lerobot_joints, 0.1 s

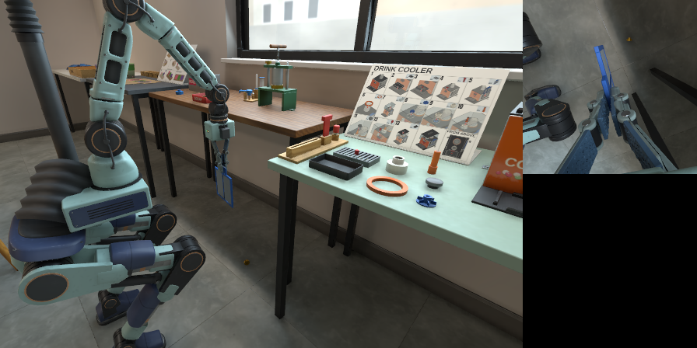R joints 7 13 4 128 -1 39 -91, 395 -20 617, 1 0 -100, 100 -3 1, 5. Torso joints 26. Base. Camera -44 -893 1036, 53 74 -42, 81 -58 0
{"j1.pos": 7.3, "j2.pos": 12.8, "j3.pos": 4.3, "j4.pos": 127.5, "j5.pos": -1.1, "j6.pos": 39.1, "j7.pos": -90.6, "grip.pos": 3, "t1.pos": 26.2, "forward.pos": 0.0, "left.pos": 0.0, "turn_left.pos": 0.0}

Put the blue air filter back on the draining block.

{"j1.pos": 8.3, "j2.pos": 6.7, "j3.pos": 4.4, "j4.pos": 123.7, "j5.pos": -0.3, "j6.pos": 49.3, "j7.pos": -92.3, "grip.pos": 0, "t1.pos": 26.1, "forward.pos": 0.2, "left.pos": 0.0, "turn_left.pos": 0.0}
